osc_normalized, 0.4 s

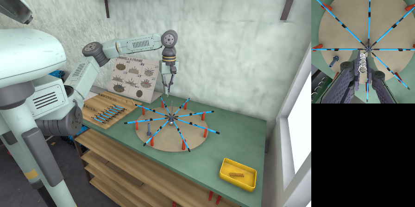R 687 -173 218, 0 1 -100, 71 -71 0, 10. Base. Camera 25 -530 562, 73 48 -50, 54 -84 -1

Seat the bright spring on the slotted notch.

[-0.020, -0.162, -0.041, 0.000, 0.000, 0.000, 1.00, 0.000, 0.000, 0.000]
